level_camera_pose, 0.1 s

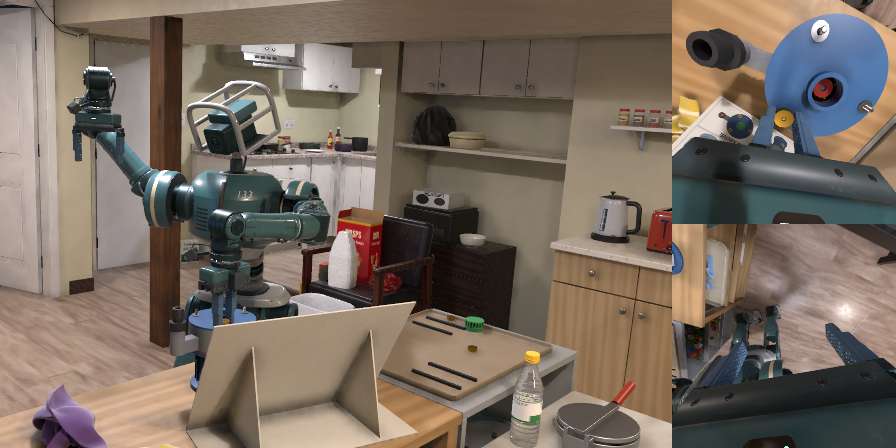R -627 185 1812, 0 100 0, -98 0 20, 110. L -218 477 1397, -1 100 0, 58 0 81, 25. Base. Camera 652, 1 18 98, 100 -5 0
R343546703500600500402500520110 L446619599499600500558500581025 B500500500

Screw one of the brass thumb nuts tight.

L446619599499600500563500578012
